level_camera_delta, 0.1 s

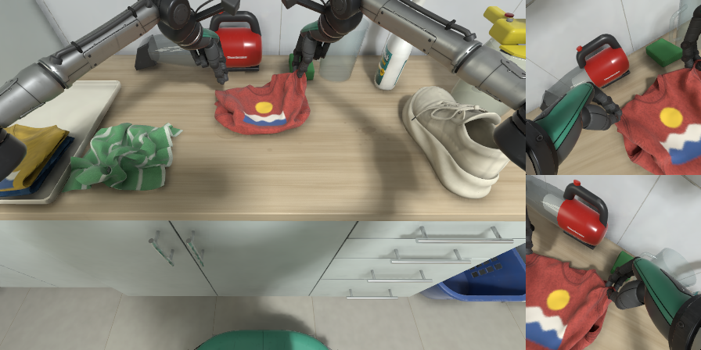R 90 335 572, -20 98 -2, -6 1 100, 0, tips 15 41 122, 24 55 124, 6 54 124, -10 43 56, -22 42 51. L -100 342 558, 21 98 -2, -1 -2 -100, 0, tips 15 -42 125, 24 -47 125, 8 -48 126, -10 -40 60, -21 -40 54. Base. Head 0 46. Camera 1293, 0 80 60, 100 0 0

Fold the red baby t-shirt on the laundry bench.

R502488493501500500500t502514494i498492497m500495498r500500500l500500500 L500486498501500500501t500497499i500498500m498498499r500499502l500500501 B500500500
